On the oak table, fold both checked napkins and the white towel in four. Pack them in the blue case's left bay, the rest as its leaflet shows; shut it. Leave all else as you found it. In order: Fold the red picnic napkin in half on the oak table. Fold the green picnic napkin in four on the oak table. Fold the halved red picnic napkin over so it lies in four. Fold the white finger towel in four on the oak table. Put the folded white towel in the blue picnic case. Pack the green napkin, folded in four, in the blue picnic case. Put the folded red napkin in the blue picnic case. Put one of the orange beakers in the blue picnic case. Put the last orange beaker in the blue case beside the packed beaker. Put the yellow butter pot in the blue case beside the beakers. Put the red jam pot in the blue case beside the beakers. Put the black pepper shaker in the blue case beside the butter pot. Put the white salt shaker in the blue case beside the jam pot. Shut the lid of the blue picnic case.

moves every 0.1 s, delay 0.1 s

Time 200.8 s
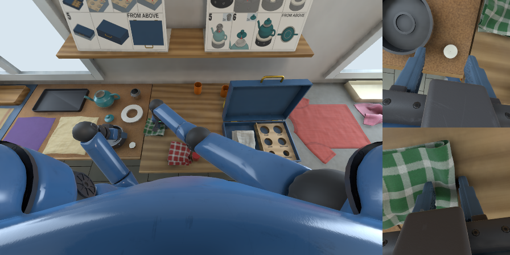C563 R458704355496600500600504500033e511619299 L410669324500594534600500500061e451652248 E500563

R499504499500500500495
R498504499
R499504499499500500496
R498504499
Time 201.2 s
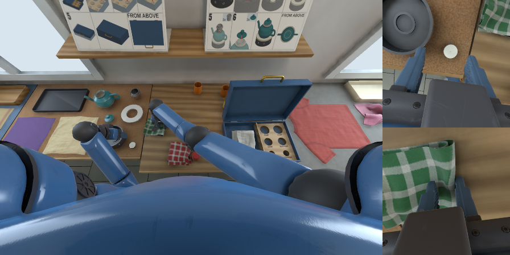C563 R457704355495600500600505500024e510618300 L409668324500594534600500500061e451652248 E500563

R499504499500500500496
R499504499500500501500
R499503498500500501494
R498503498500500501500
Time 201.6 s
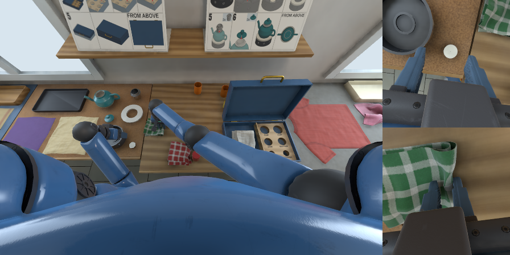C563 R456704355493600500600507499017e511619300 L410669324500594534600500500061e451652248 E500563

R498504499500500501495
R498504499500500502500
R498504499499500502493
R497504498499500501493
